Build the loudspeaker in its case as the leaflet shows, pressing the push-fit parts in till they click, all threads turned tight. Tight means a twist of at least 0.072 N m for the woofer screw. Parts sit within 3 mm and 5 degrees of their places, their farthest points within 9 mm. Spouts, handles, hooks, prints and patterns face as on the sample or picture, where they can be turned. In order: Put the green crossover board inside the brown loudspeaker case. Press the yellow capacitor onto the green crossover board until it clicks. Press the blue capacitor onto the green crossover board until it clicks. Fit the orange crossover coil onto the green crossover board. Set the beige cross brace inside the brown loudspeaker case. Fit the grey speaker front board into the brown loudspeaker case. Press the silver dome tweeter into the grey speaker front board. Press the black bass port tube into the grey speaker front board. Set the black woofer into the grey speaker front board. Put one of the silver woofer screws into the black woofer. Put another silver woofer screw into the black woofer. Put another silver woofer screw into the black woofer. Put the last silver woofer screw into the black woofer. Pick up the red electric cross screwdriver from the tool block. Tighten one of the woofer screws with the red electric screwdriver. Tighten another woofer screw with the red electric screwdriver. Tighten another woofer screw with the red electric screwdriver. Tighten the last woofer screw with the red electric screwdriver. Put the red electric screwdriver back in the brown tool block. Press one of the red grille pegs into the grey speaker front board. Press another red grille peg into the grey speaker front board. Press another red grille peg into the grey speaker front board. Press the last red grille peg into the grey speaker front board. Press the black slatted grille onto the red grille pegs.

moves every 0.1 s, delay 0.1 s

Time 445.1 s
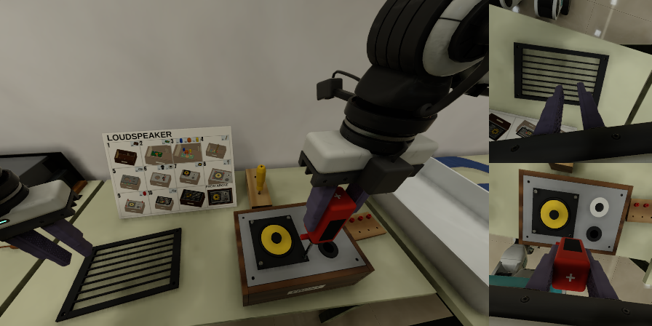C539 R535565288500600500599500514042e609512290 L413590284500600500414500449024e367525225

hold
hold
R500505500500500501500
R500500500500499501500
R500496500500499501500
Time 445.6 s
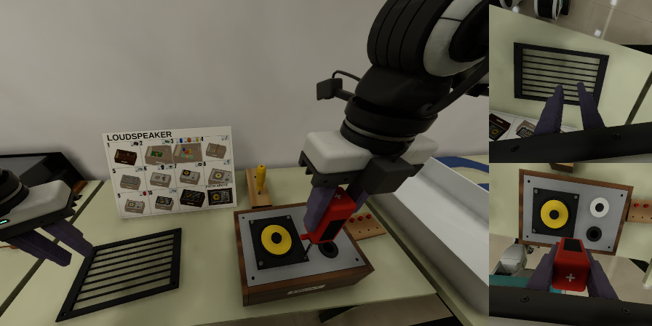C539 R535565288500600500599500515042e609512290 L413590284500600500414500449024e367525225

R499492500
R496490500
R493492499
R485494498
R476494496
